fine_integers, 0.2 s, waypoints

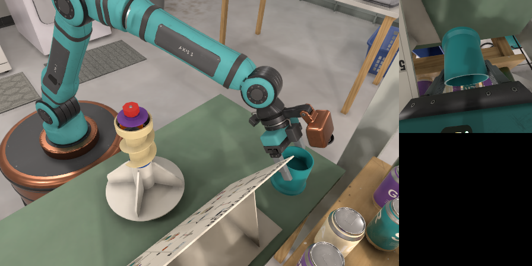R 1048 59 161, 60 -7 -80, 11 99 0, 83. Base. Camera 1092 -475 724, -39 61 -69, 84 55 2
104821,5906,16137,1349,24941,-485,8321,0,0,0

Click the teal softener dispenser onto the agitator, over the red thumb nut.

104766,5908,23837,1064,24866,-399,7325,-4,4,0
